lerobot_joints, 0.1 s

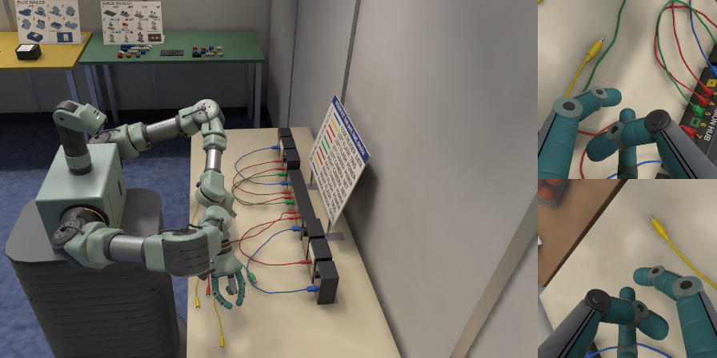R joints 117 34 -128 126 -137 116 120, 442 -302 103, 19 -58 -79, -23 76 -61, 24, tips 0 28 103, 13 8 146, -14 8 147. L joints 111 5 -115 110 -128 123 127, 441 105 103, 22 58 -79, 26 74 61, 24, tips 0 -28 102, 13 -8 146, -14 -8 147. Torso joints 295. Base. Camera 399 -1068 1127, 13 79 -60, 99 -13 4
{"right_j1.pos": 117.2, "right_j2.pos": 33.8, "right_j3.pos": -127.7, "right_j4.pos": 125.5, "right_j5.pos": -137.3, "right_j6.pos": 116.2, "right_j7.pos": 120.1, "right_grip.pos": 17, "right_thumb_x.pos": 0.0, "right_thumb_y.pos": 28.5, "right_thumb_z.pos": 102.8, "right_index_x.pos": 13.2, "right_index_y.pos": 8.3, "right_index_z.pos": 146.1, "right_middle_x.pos": -13.5, "right_middle_y.pos": 7.7, "right_middle_z.pos": 147.0, "left_j1.pos": 110.6, "left_j2.pos": 4.7, "left_j3.pos": -115.5, "left_j4.pos": 110.0, "left_j5.pos": -127.7, "left_j6.pos": 122.6, "left_j7.pos": 126.9, "left_grip.pos": 17, "left_thumb_x.pos": 0.0, "left_thumb_y.pos": -28.2, "left_thumb_z.pos": 102.4, "left_index_x.pos": 13.3, "left_index_y.pos": -8.1, "left_index_z.pos": 146.4, "left_middle_x.pos": -13.7, "left_middle_y.pos": -7.6, "left_middle_z.pos": 146.6, "t1.pos": 295.3, "forward.pos": 0.0, "left.pos": 0.0, "turn_left.pos": 0.0}

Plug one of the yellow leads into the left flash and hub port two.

{"right_j1.pos": 114.4, "right_j2.pos": 36.7, "right_j3.pos": -126.3, "right_j4.pos": 125.7, "right_j5.pos": -134.4, "right_j6.pos": 119.6, "right_j7.pos": 126.9, "right_grip.pos": 17, "right_thumb_x.pos": 0.0, "right_thumb_y.pos": 28.5, "right_thumb_z.pos": 102.3, "right_index_x.pos": 13.8, "right_index_y.pos": 8.7, "right_index_z.pos": 145.7, "right_middle_x.pos": -13.5, "right_middle_y.pos": 7.6, "right_middle_z.pos": 147.0, "left_j1.pos": 106.9, "left_j2.pos": 7.3, "left_j3.pos": -112.8, "left_j4.pos": 111.7, "left_j5.pos": -125.5, "left_j6.pos": 125.9, "left_j7.pos": 136.3, "left_grip.pos": 17, "left_thumb_x.pos": 0.0, "left_thumb_y.pos": -28.1, "left_thumb_z.pos": 102.4, "left_index_x.pos": 13.8, "left_index_y.pos": -7.7, "left_index_z.pos": 145.7, "left_middle_x.pos": -13.6, "left_middle_y.pos": -7.6, "left_middle_z.pos": 146.6, "t1.pos": 295.3, "forward.pos": 0.0, "left.pos": 0.0, "turn_left.pos": 0.0}
